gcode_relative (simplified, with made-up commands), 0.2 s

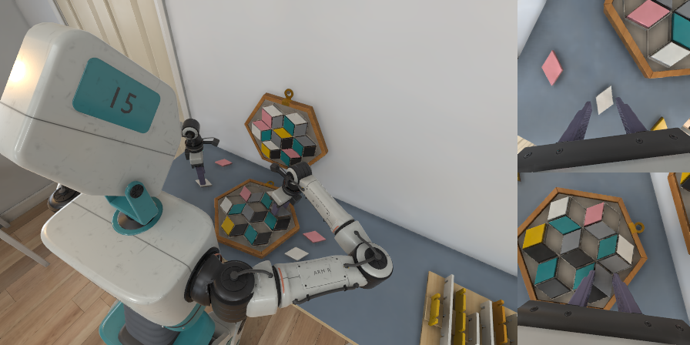R 455 -189 60, 10 22 -97, 90 -43 0, 43. L 467 192 46, 0 0 -100, -79 -61 0, 58. Base. Camera -75 -358 834, 62 31 -72, 45 -89 0

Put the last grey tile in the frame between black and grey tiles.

T1 G91 G1 X0.2 Y0.2 Z-6.2 A0.0 B0.0 C0.0 S33.3
T2 G91 G1 X-1.3 Y-0.2 Z-13.2
